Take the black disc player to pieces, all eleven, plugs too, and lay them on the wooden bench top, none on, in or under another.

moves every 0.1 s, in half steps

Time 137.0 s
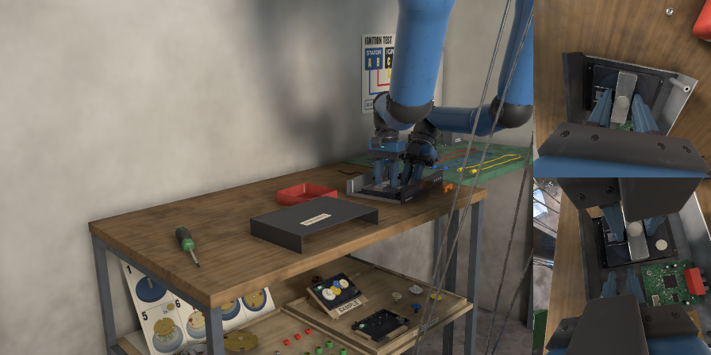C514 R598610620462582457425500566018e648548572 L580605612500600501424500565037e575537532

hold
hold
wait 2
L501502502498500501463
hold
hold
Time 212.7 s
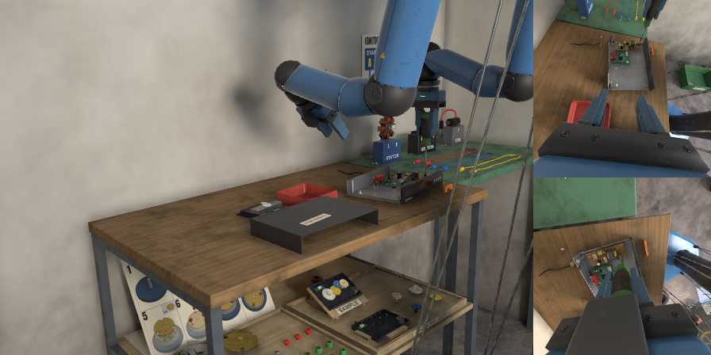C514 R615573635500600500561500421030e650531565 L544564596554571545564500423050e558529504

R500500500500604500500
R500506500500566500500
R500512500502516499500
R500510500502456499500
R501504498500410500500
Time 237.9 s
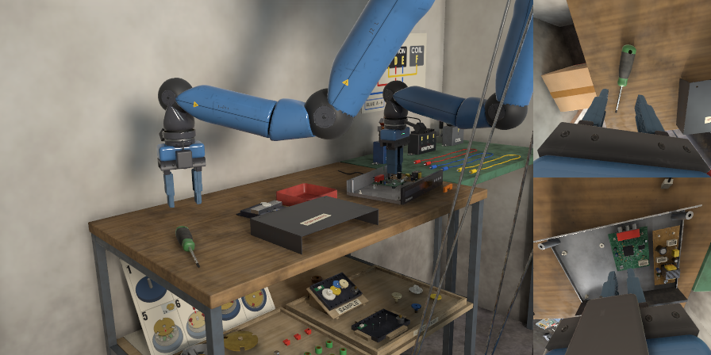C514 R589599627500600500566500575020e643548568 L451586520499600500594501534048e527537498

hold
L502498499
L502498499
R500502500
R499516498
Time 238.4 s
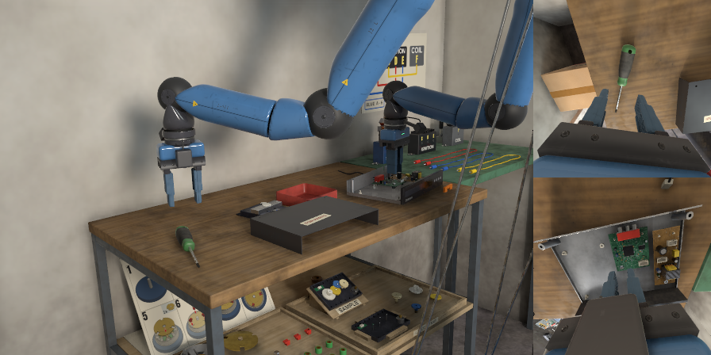C514 R589600627500600500566500575020e643548568 L451586519500600500594500534048e527537498

R499530498
R502532499
R502526499
R502522499
R500518500
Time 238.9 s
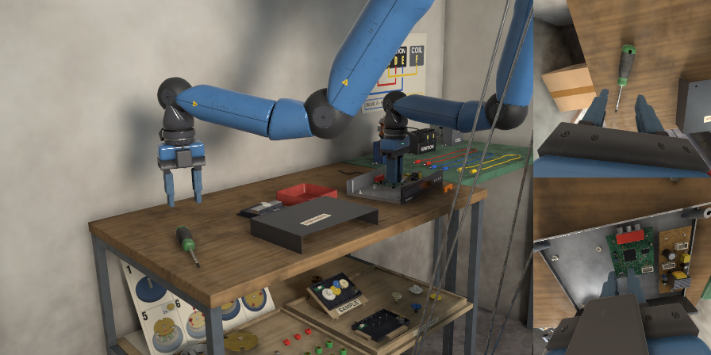C514 R590607627500600500566500575020e643548567 L451586520500600500594500534048e527537498

R500512500
hold
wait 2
R500498500500500500488
hold
hold
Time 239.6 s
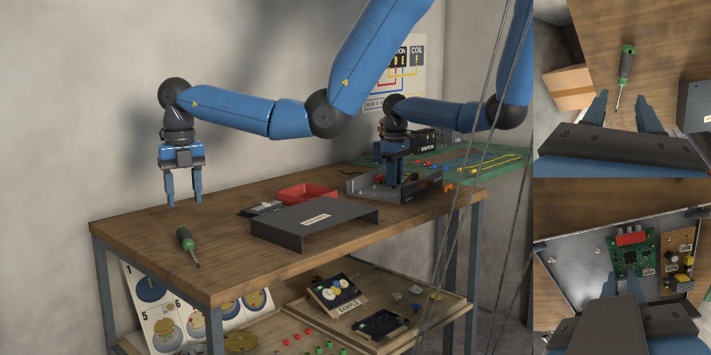C514 R589609627500600500566500575019e643548568 L451586519500600500594500534048e527537498

hold
hold
R502500499500500500497
R502496499
R500492500
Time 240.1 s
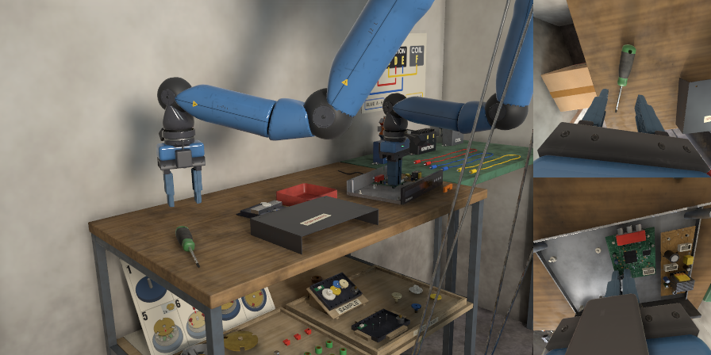C514 R589608627500600500566500575008e643548567 L451586519500600500594500534048e527537498

R500488500
R500486500
R502482499
R500474500
R500464500
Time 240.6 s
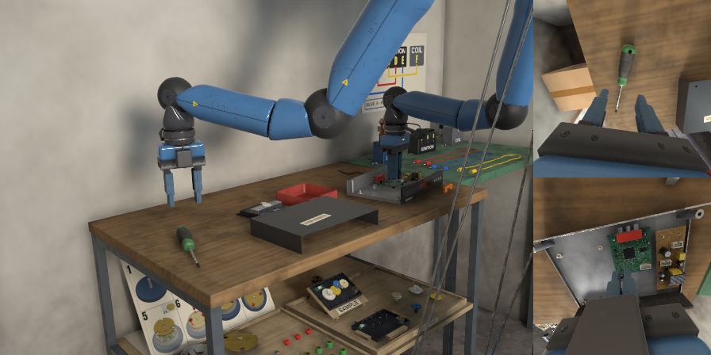C514 R589603627500600500566500575008e643548568 L451586520500600500594500534048e527537498

R499460498
R500468500
R500484500
hold
hold
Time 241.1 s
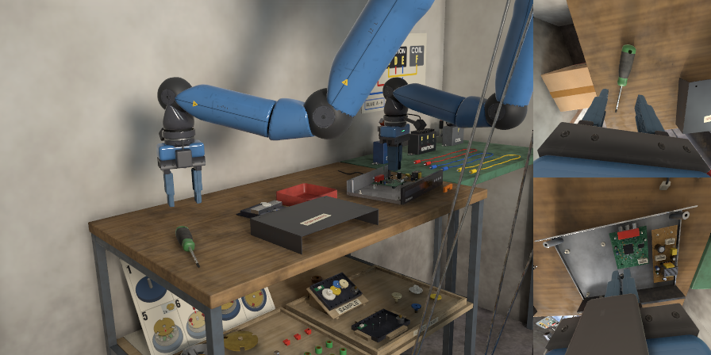C514 R589597627500600500566500575008e643548568 L451586519500600500594500534048e527537498

R478490510
R454482521
R430486531
R413496540
R408498543
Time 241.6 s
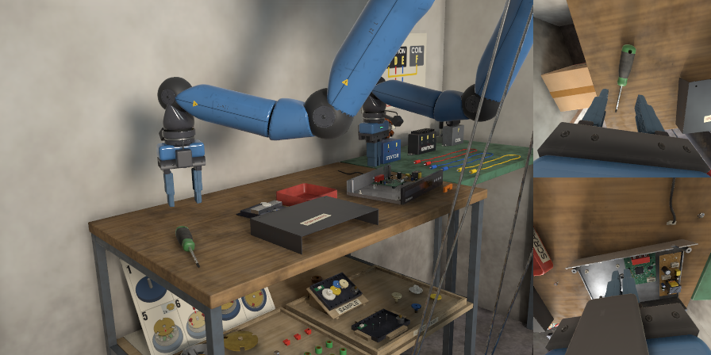C514 R573595635500600500566500575008e632544577 L451586519500600500594500534048e527537498

R411500538
R428514532
R448530522
R474550511
R491564505
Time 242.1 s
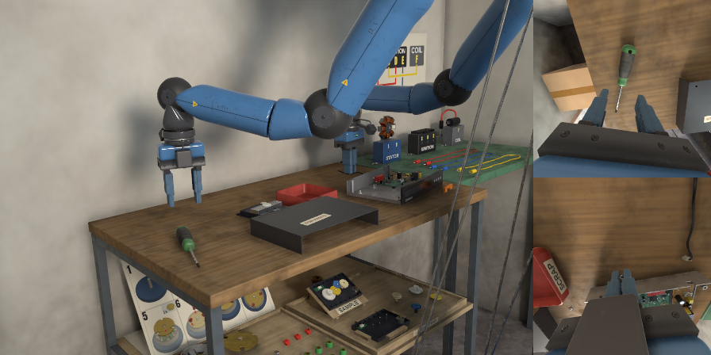C514 R558604641500600500566500575008e617535588 L451586520500600500594500534048e527537498

R501556502
R502538499
R502524499
R500514500
hold
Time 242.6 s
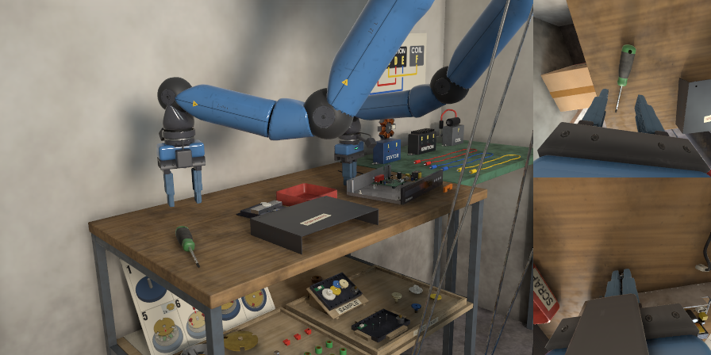C514 R558611641500600500566500575008e616533589 L451586519500600500594500534048e527537498

hold
hold
R501502498500500500512
hold
hold
hold
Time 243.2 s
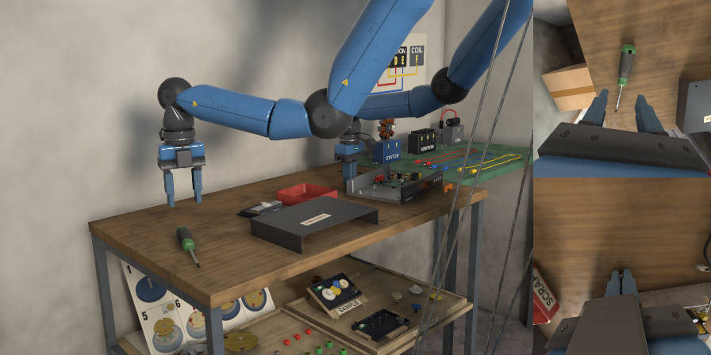C514 R558611641500600500566500575008e616533589 L451586520500600500594500534048e527537498

hold
hold
hold
hold
R500470500
R501440502
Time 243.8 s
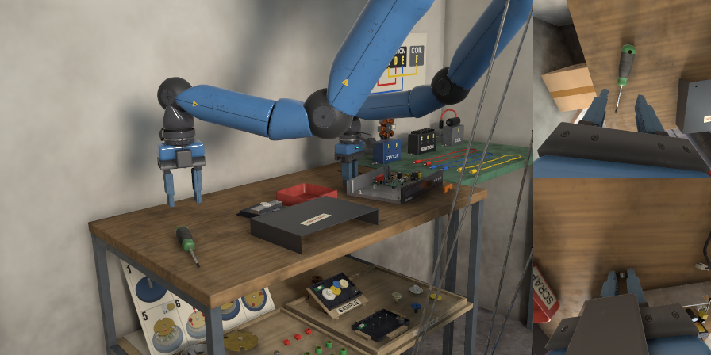C514 R558609641500600500566500575020e617534589 L451586520500600500594500534048e527537498

R504426501
R512426499
R534448495
R560474492
R585490492
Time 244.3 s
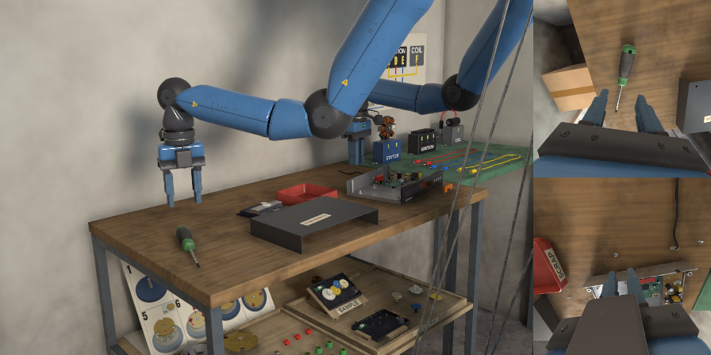C514 R565594640499600501566500575020e623539585 L451586519500600500594500534048e527537498

R601496490
R608500487
R610502487
R610502487
R608500486
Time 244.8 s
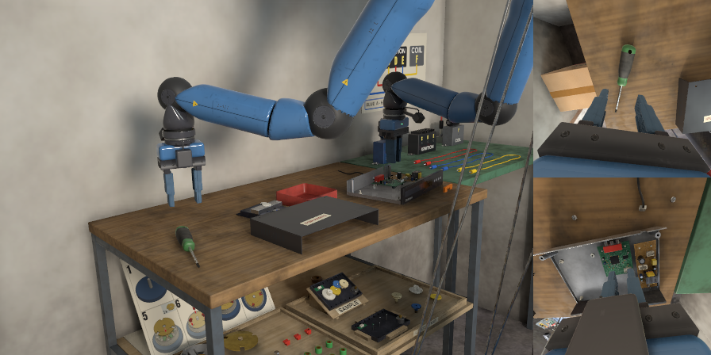C514 R594594637499600500566500575020e641547573 L451586520500600500594500534048e527537498

R602500487
R591502490
R569506494
R545514496
R522524498
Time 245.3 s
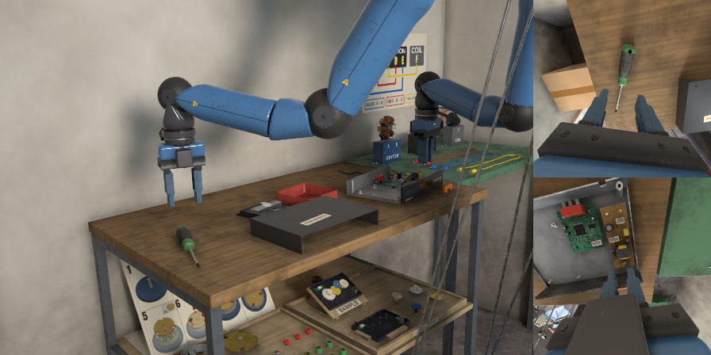C514 R615595635499600500566500575020e650549564 L451586519500600500594500534048e527537498

R508528498499500498500
R502520499
hold
R500502500
hold
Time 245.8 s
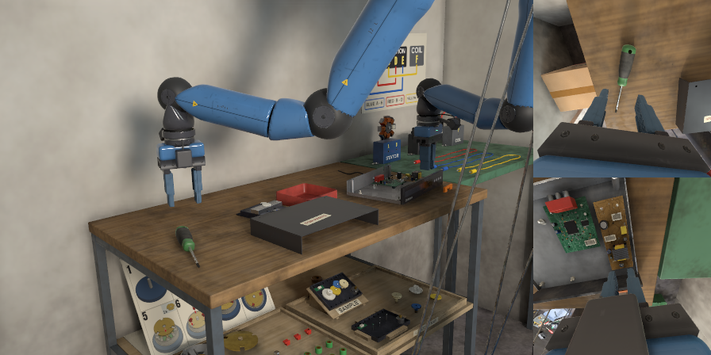C514 R616599635500600500566500575020e651549563 L451586520500600500594500534048e527537498

hold
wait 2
R502516499500498500500
R502532501
R502534501
R500526500
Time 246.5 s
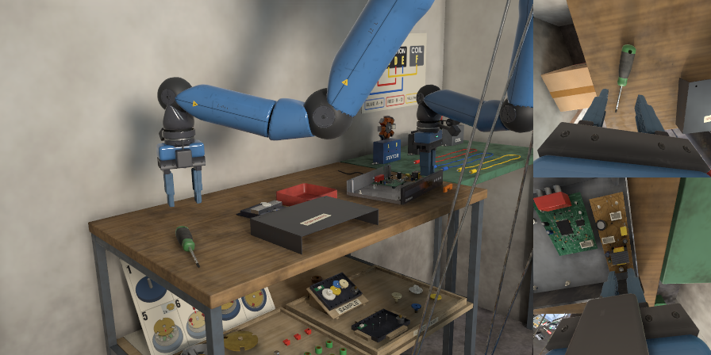C514 R616605635500600500565500576020e651549563 L451586519500600500594500534048e527537498

R500522500
R501520498
R500510500
hold
hold
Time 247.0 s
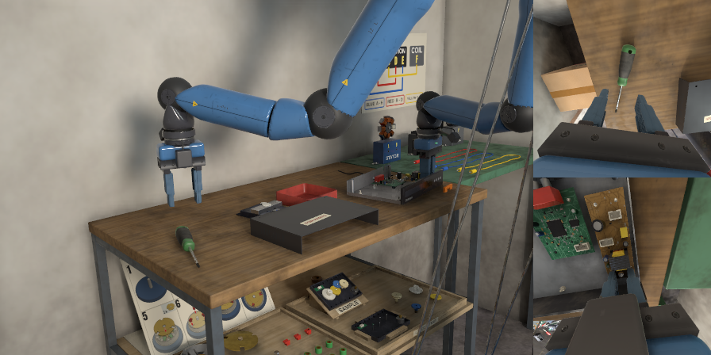C514 R616609635500600500565500576020e651549563 L451586520500600500594500534048e527537498

hold
R502500499500500500488
hold
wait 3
R500498500500500500497
R500496500
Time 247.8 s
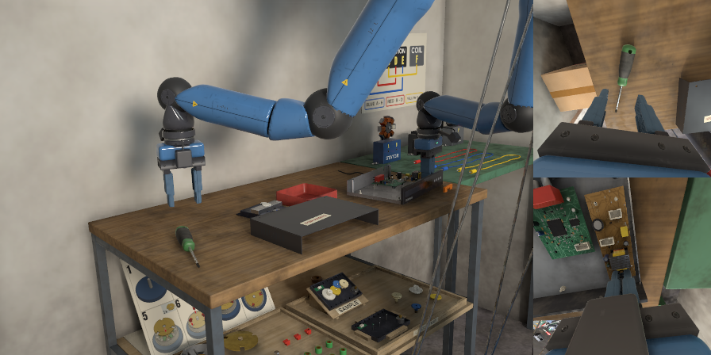C514 R616609635500600500565500576008e651549563 L451586519500600500594500534048e527537498

R500492500
R500488500
R500486500
R500480500
R500472500
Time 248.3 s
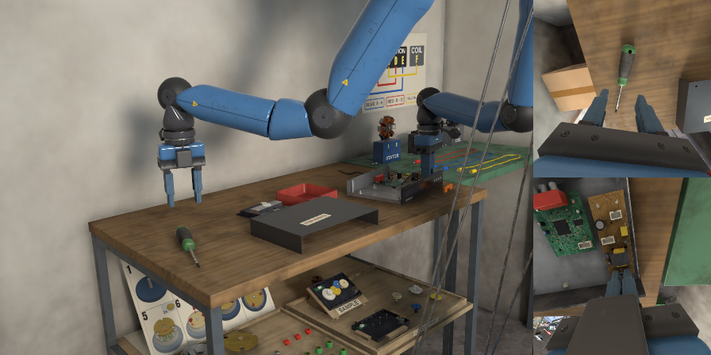C514 R616605635500600500565500576008e651549563 L451586520500600500594500534048e527537498

R500466500
R500460500
R500468500
R500486500
hold
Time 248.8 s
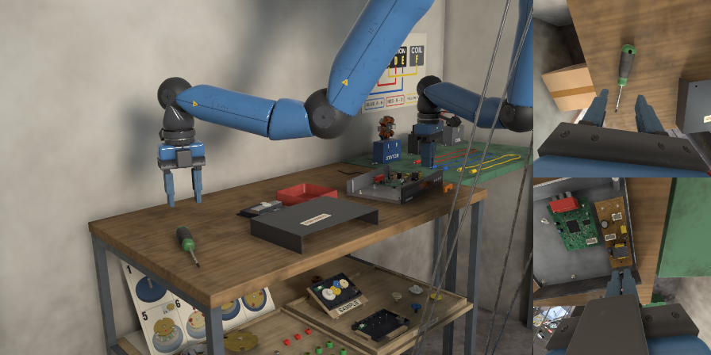C514 R616597635500600500565500576008e651549563 L451586519500600500594500534048e527537498

hold
R477490508
R451480519
R425486528
R408496535
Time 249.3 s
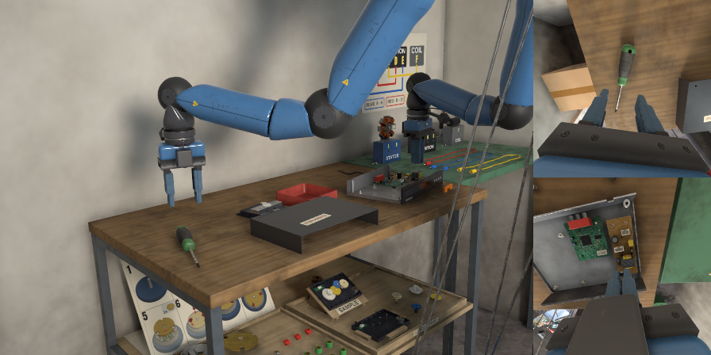C514 R607595638500600500565500576008e646548570 L451586519500600500594500534048e527537498

R398498538
R396498538
R398498538
R404500536
R421510529
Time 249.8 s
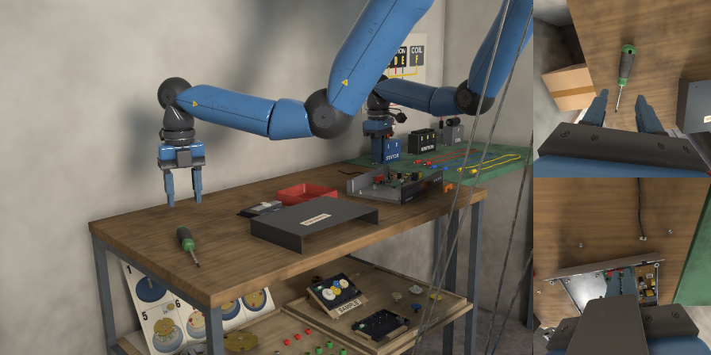C514 R579595649501600500565500576008e629540587 L451586520500600500594500534048e527537498

R442526522
R468550513
R491566505
R500558500
R502540499
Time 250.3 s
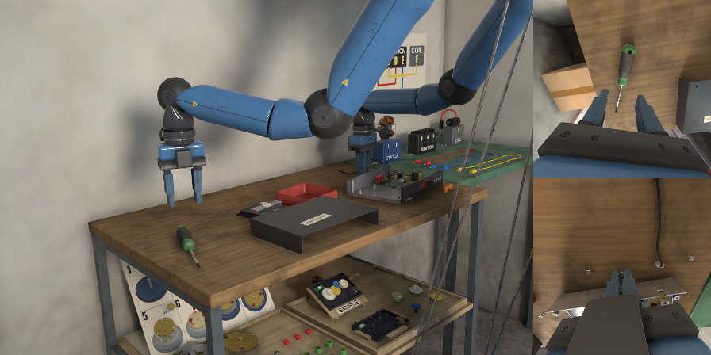C514 R570608652501600499565500576008e622534593 L451586520500600500594500534048e527537498

R502524501
R502514499
R500506500
hold
hold
R502500499500500500530
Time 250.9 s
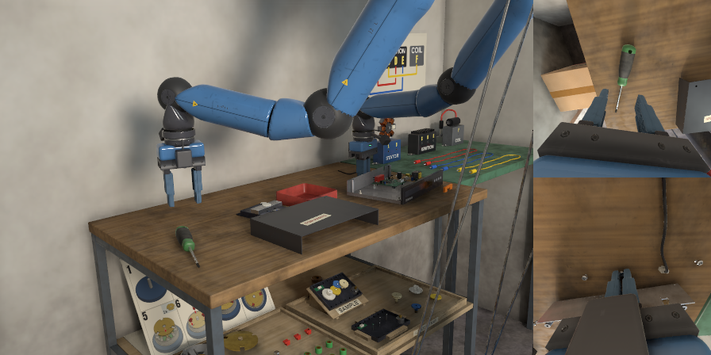C514 R570612652500600500565500576008e621534593 L451586519500600500594500534048e527537498

hold
hold
R500500500
hold
hold
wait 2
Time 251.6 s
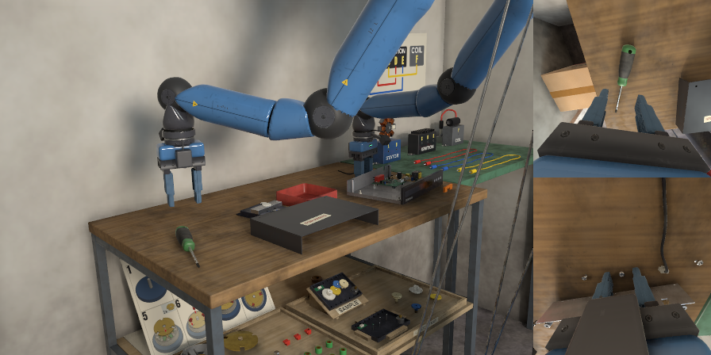C514 R570612652500600500565500576038e621534593 L451586520500600500594500534048e527537498

R500472500
R500444500
R504430499
R510430497
R527446493
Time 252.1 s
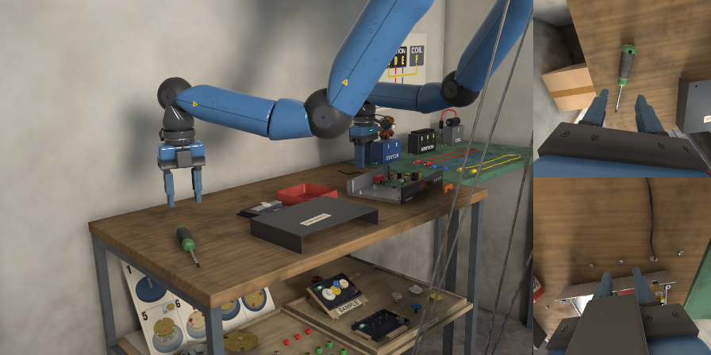C514 R571598652500600500565500576038e624536591 L451586519500600500594500534048e527537498

R548468487
R573488480
R591498476
R600500473
R600500471
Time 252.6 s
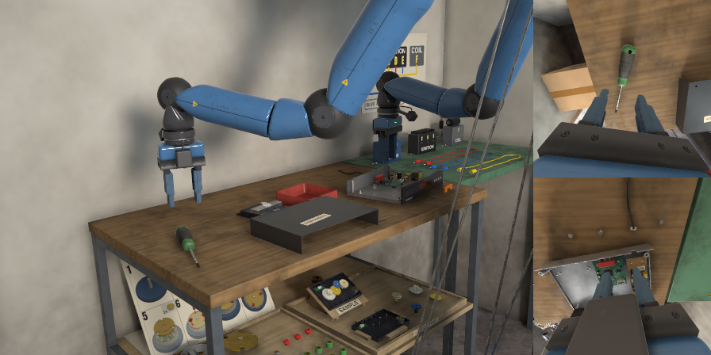C514 R589594647500600500565500576038e637544581 L451586520500600500594500534048e527537498

R590502474
R577502479
R556508485
R537514490
R519522495
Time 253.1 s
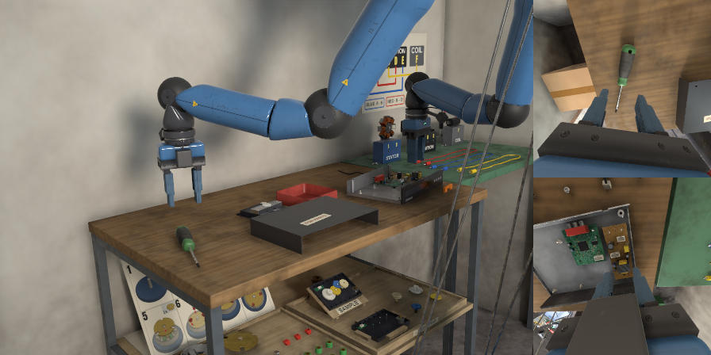C514 R610595641500600500565500576038e646548571 L451586519500600500594500534048e527537498

R506526500
R502520499
R500508500
R499504498
hold
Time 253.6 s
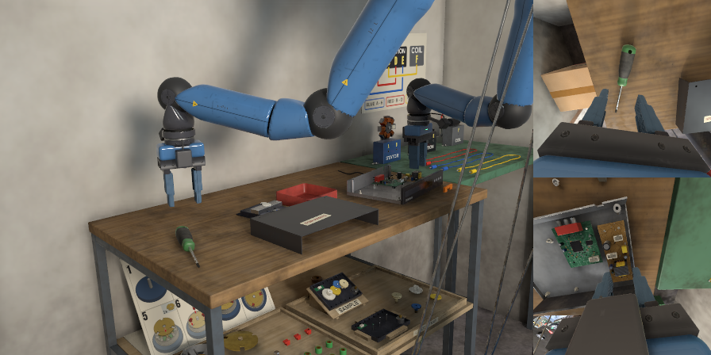C514 R611599641500600500565500576038e647548570 L451586520500600500594500534048e527537498

hold
hold
hold
R500508500
R499518502
R498520501
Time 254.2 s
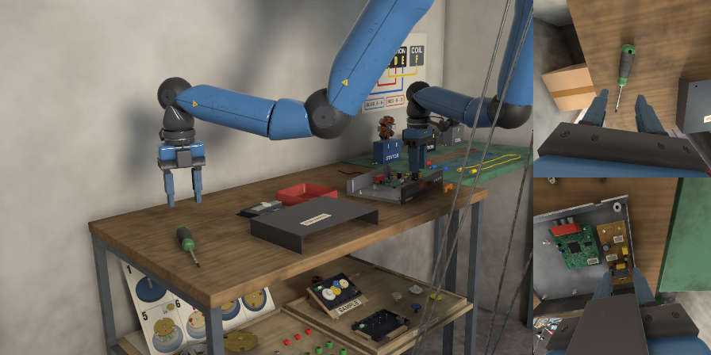C514 R610602641500600500565500576038e647548570 L451586519500600500594500534048e527537498

R500516500
R500516500
R500514500
R500508500
hold
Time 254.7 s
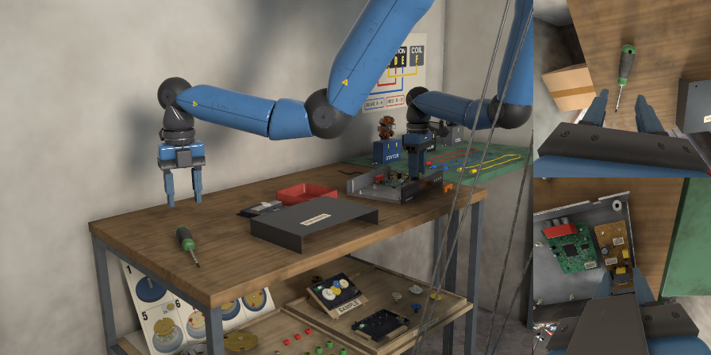C514 R610606641500600500565500576038e647548570 L451586520500600500594500534048e527537498

hold
R500500500500500500462
hold
hold
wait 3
R502498499
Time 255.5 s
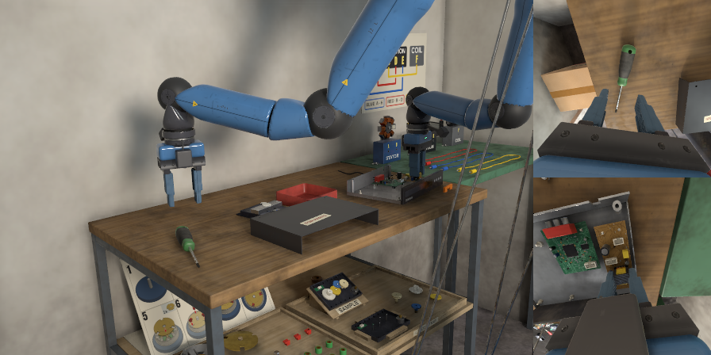C514 R610606641500600500565500576025e647548570 L451586520500600500594500534048e527537498

R500492500
R500488500
R500486500
R502486499
R500478500
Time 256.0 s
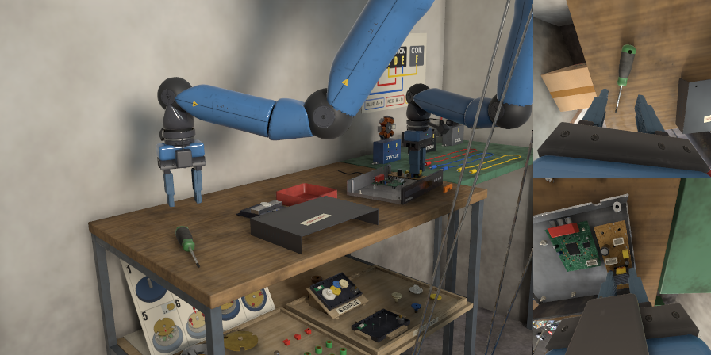C514 R610603641500600500565500576025e647548570 L451586520500600500594500534048e527537498

R500470500
R500464500
R500464500
R500478500
R500492500
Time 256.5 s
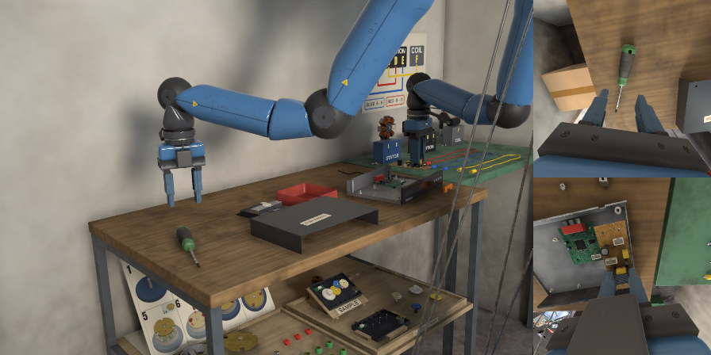C514 R610595641500600500565500576025e646548571 L451586519500600500594500534048e527537498

hold
hold
R476490496
R450482493
R425486491
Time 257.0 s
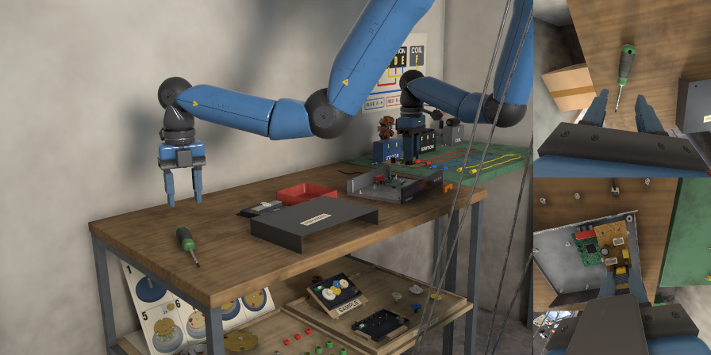C514 R603593640500600500565500576025e644547572 L451586520500600500594500534048e527537498

R408494489
R397498488
R395500487501500502500
R395498487
R395498487
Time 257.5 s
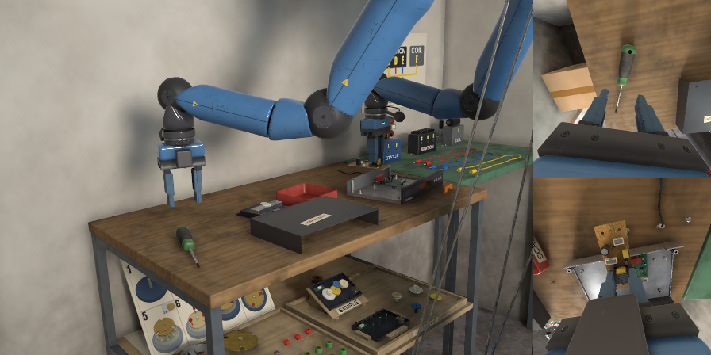C514 R575592637501600500565500576025e632543579 L451586520500600500594500534048e527537498

R395498487
R395498487
R399498488
R406500490
R425514491
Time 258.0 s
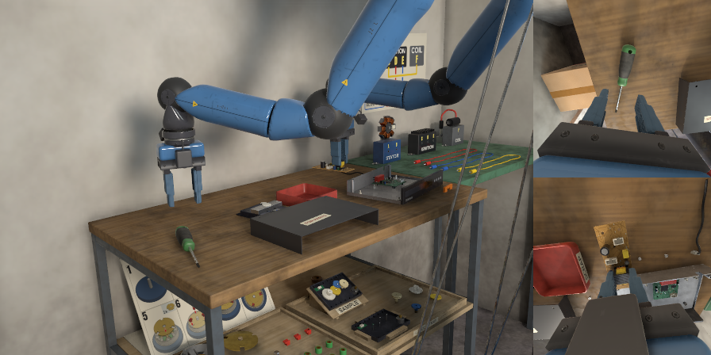C514 R547593633500600500565500576025e613533586 L451586520500600500594500534048e527537498

R447530494
R472552497
R492564500
R502554499
R502536501
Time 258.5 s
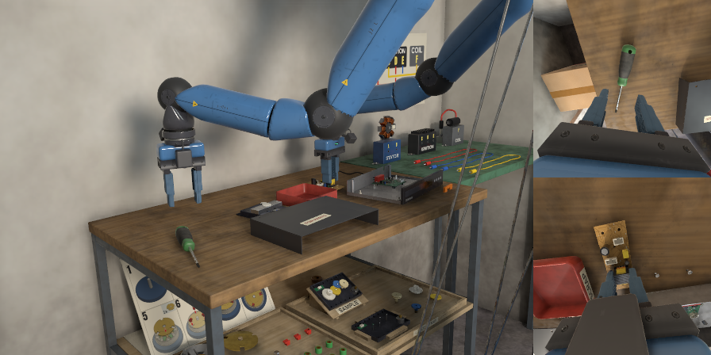C514 R542606633500600500565500576025e606527588 L451586520500600500594500534048e527537498

R501520502
R502512499
R502506499
hold
hold
hold
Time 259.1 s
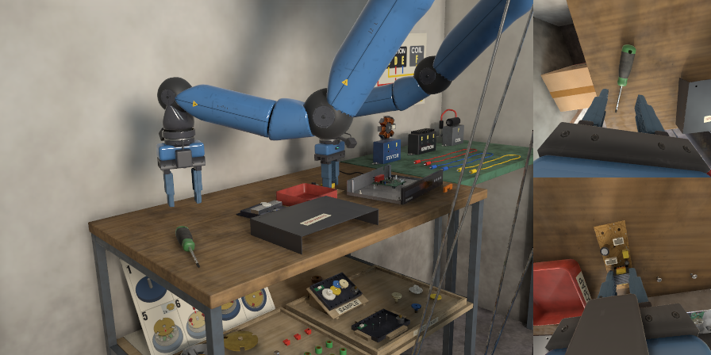C514 R542609633500600500565500576025e605526589 L451586520500600500594500534048e527537498

R502500499500500500522
hold
hold
R500500500
hold
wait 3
